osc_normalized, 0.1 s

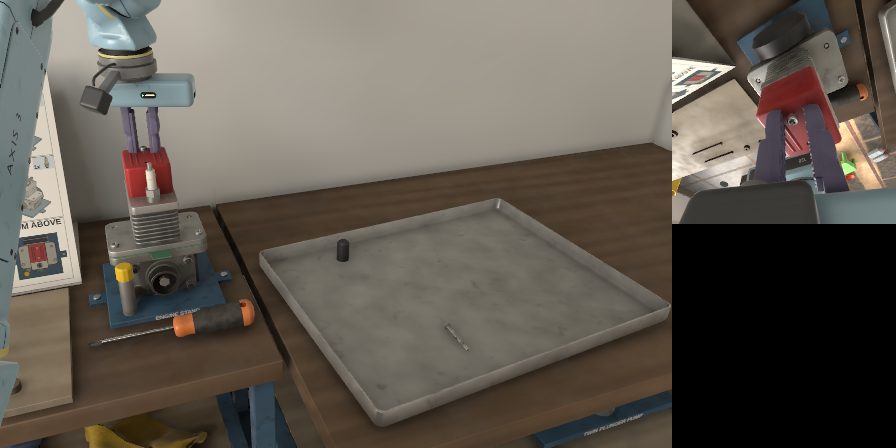R 597 -186 206, 0 0 -100, -26 -97 0, 16. Base. Camera -201 -146 507, 81 -33 -48, -36 -93 3

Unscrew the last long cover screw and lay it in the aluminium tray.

[0.006, 0.000, 0.000, 0.000, -0.001, -0.327, 0.57, 0.000, 0.000, 0.000]
